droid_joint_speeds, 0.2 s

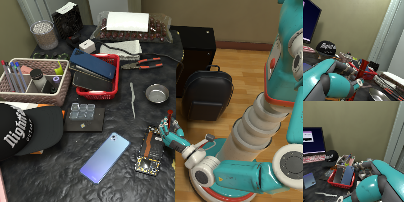R joints 84 44 -37 90 -89 71 -128, 422 -94 344, -5 79 -61, 99 10 5, 63, tips 10 -8 81, 14 69 82, 3 70 83, -8 70 80, -19 69 68. L joints 2 70 -37 87 39 50 95, 332 240 93, 37 -92 -8, -90 -34 -27, 6, tips 13 -26 81, 13 -43 84, 2 -41 84, -8 -38 80, -14 -26 40. Torso joints 298. Camera 300 585 632, 15 -59 -80, -96 -27 2

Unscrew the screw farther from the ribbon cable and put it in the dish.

[0.00, 0.00, 0.00, 0.00, 0.00, 0.00, 0.00, 0.00, 0.000, 0.000, 0.000, 0.000, 0.000, 0.000, 0.000, 0.000, 0.000, 0.000, 0.000, 0.000, 0.000, 0.000, 0.000, -0.77, 0.00, 0.60, 0.65, 1.06, -0.41, -1.19, 1.00, 0.000, 0.000, 0.000, 0.000, 0.000, 0.000, 0.000, 0.000, 0.000, 0.000, 0.000, 0.000, 0.000, 0.000, 0.000, 0.000]
